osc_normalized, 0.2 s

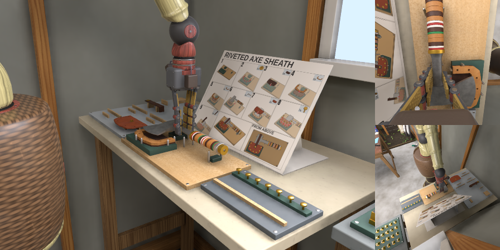R 539 -107 52, -1 0 -100, -100 6 1, 22. Base. Camera -28 -859 371, 58 75 -32, 79 -61 0

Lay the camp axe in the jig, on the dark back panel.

[0.002, 0.000, -0.071, 0.000, 0.000, 0.000, 1.00, 0.000, 0.000, 0.000]
